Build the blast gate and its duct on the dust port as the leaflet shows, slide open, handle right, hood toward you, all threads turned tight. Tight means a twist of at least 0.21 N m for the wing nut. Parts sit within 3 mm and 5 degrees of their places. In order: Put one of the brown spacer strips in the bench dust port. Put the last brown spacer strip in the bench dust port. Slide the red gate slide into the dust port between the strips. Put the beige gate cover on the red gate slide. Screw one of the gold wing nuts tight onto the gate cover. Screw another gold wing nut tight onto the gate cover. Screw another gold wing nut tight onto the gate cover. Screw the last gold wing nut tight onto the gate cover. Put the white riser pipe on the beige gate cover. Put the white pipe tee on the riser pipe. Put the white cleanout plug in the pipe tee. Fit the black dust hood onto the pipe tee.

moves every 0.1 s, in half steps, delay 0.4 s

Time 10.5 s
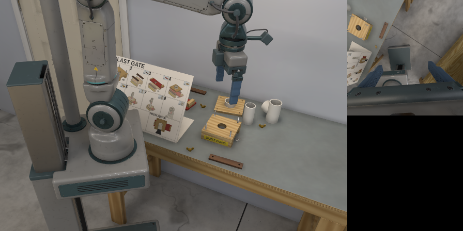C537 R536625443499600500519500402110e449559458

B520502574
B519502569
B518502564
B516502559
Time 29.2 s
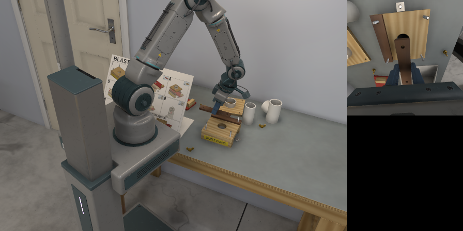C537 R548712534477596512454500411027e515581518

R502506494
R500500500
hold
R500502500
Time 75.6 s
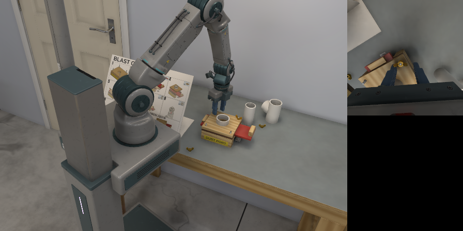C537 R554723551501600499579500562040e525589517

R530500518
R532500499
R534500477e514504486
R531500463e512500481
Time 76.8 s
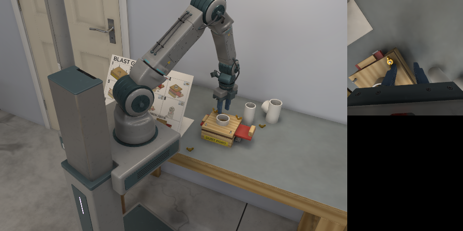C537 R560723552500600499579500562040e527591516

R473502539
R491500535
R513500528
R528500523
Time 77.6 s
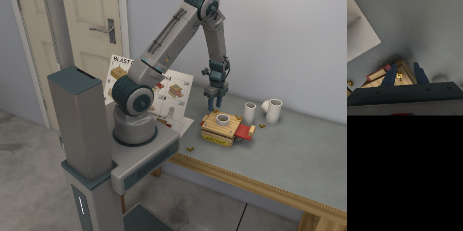C537 R551723558501600499579500562041e523590521

R526500461
R510500463
R487500472
R472498477
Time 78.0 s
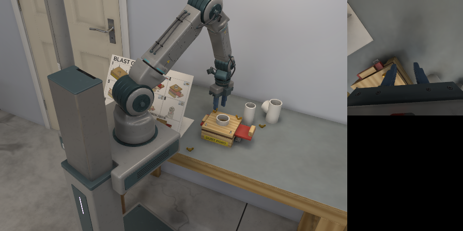C537 R557723558500600499579500562040e526592520

R470500482
R468500501
R468500518
R471500515
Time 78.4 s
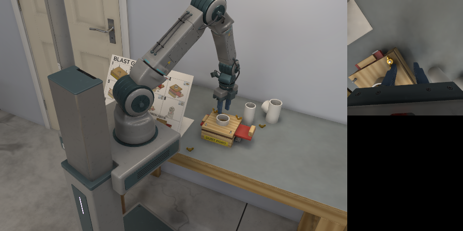C537 R560723551501600499579500562040e527591516

R476500502
R488500493
R497500497
hold
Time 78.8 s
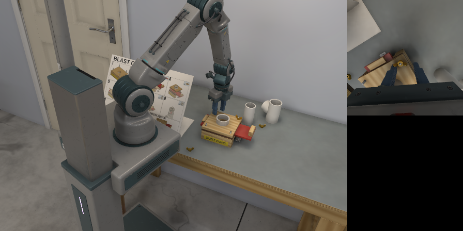C537 R554723551501600499579500562040e524589517

hold
R500500500500500500460
hold
hold
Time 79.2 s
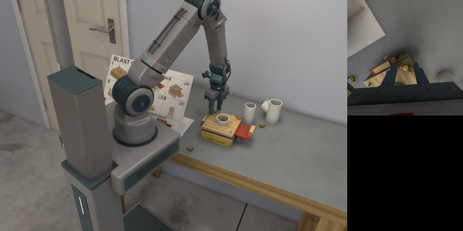C537 R550723551501600499579500562040e523588518

hold
R501500498500506500500
R501500498500536500500
R501500498500570500500
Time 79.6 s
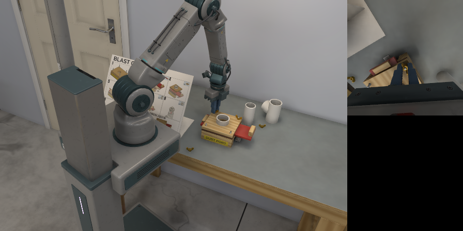C537 R550723551500600499579500562012e523588518

R501502498500588500500
R501502498500592500500
R499502497500592500500
R499502497500586500500
R499502497499558502500
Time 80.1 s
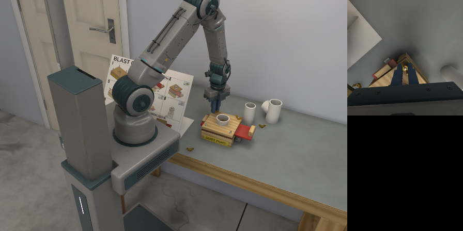C537 R551723551500600499591500541012e522588520

hold
hold
hold
R499502497500504500522
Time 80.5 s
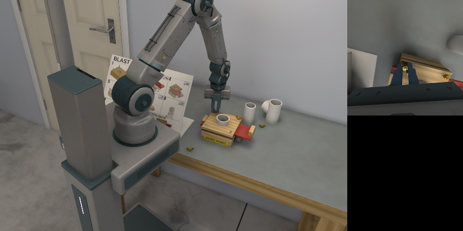C537 R551723551501600499598499481012e517587524

hold
R500500500
hold
hold
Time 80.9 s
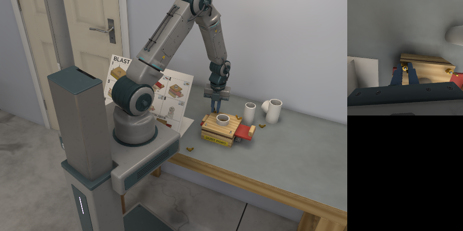C537 R551723551501600499596499471012e517587525

hold
R499476497499498502500
R495454492499490502500
R483446472500466506500
R471456453500442511500
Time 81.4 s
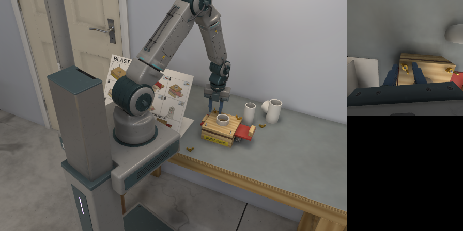C537 R551723551501600499595499470034e517587525

R466472442501430513500
R463484441503426514500e509480443
R462494441505426515500
R462498441507426515500
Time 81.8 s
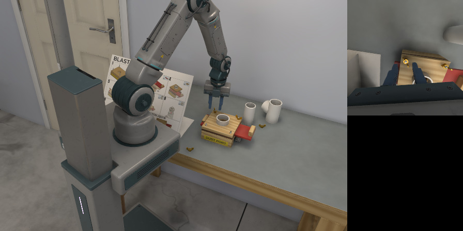C537 R549716548499600499598501480034e514582520

R463502439509426516500
R463504441510426514500
R462512441511428515500
R463518441513428516500
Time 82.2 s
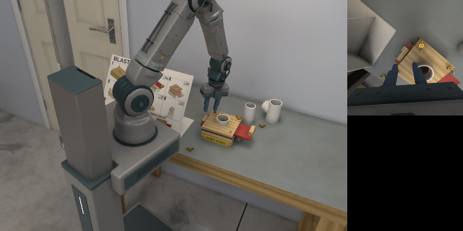C537 R541712536489599498594511531034e516577507

R463528439517428517500
R463536441519428518500
R463546441520428516500
R466552444520432514500
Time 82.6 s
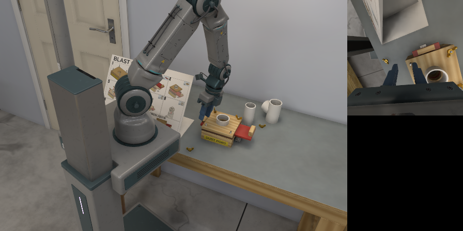C537 R534713526481598497569516571034e520577495

R471552457517448513500
R476546472510468508500
R488528487505484504500
hold
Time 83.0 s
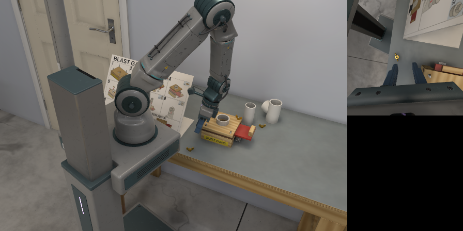C537 R525720512469595496516509598034e529583484

hold
R500500500
R500504500500498500500
R494524498499488497500
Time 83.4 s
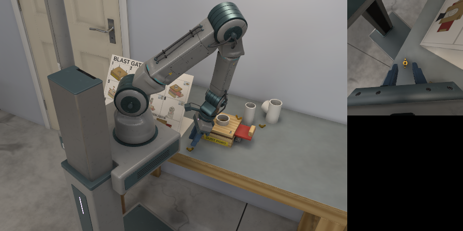C537 R520729505464593495488500599034e538591480

R488544498497478497500
R485552499498480499500
R492544499
R497526497
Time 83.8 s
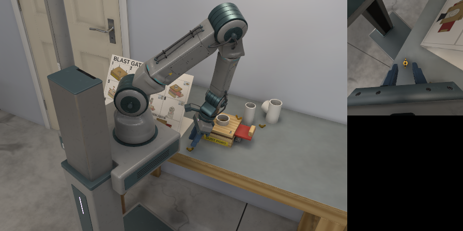C537 R520730505464593495487500599034e538592480

R498508499
hold
R498502499498500499466
hold
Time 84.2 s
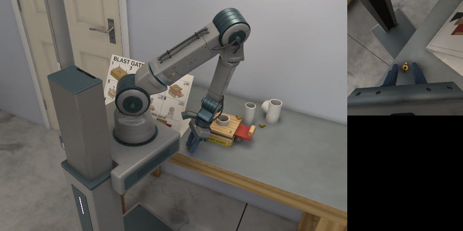C537 R518739504465593490476501597034e543599489

hold
hold
hold
hold
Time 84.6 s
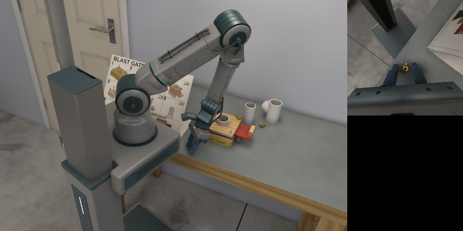C537 R518740504466593490476501597034e543600490

R504480501500502500500
R514458503500508500500
R536442507501520498500
R559438514501532498500
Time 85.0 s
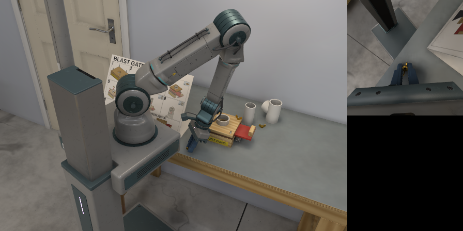C537 R518740504466593490476502597012e543600490

R575438518500538500500e469466446
R580440520499536502500
R586448522501530503500
R590458521502524501500
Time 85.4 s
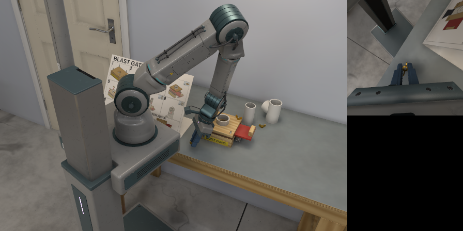C537 R523731505466594493486502599012e540594484

R592470522500516500500
R587480524500510500500
R566496518
R541510509500502500500
